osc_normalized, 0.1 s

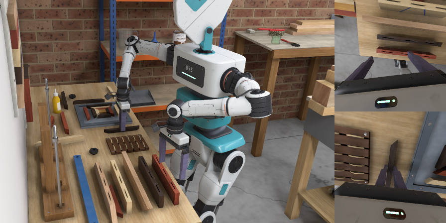R 301 -343 22, 0 0 -100, -26 -97 0, 22. L 400 250 138, 0 0 -100, 0 -100 0, 128. Base. Camera 1167 1235 957, -54 -73 -42, -82 57 6

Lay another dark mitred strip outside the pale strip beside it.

[0.000, 0.000, 0.000, 0.000, 0.000, 0.000, 0.99, 0.000, 0.000, 0.000, 0.000, 0.000, 0.000, -1.00, 0.000, 0.000, 0.000]
